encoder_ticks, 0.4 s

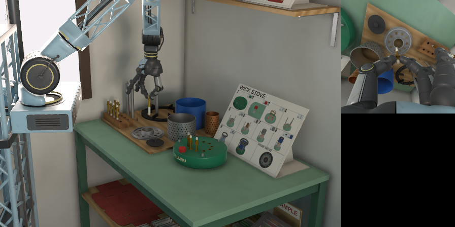R joints -8 45 51 113 -45 44 -55, 457 454 1012, -5 5 -100, -77 64 7, 5, tips 0 -16 175, 30 100 174, 0 12 177, -30 97 176. Torso joints 610. Base. Camera 386 -1726 1717, 7 94 -34, 100 -8 1
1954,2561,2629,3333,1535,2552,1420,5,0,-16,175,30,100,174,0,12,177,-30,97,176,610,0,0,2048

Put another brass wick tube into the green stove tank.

2072,2535,2640,3352,1558,2557,1363,0,0,-10,172,30,96,176,0,1,173,-30,95,176,610,0,0,2048
